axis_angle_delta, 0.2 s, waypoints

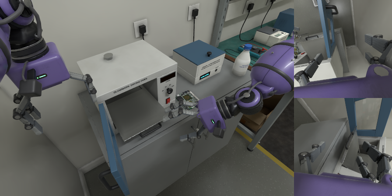R 521 13 102, 48 72 -51, 51 24 82, 109. L 606 298 295, 0 0 -100, 0 100 0, 128. Camera 254 243 591, 64 -32 -69, -51 -86 -8

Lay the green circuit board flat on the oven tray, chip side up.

right position: 0.7 -2.7 -0.3; rotation: -0.07 0.30 0.95 13.1
left position: 0.0 0.0 0.0; rotation: 1.00 0.02 0.06 0.1
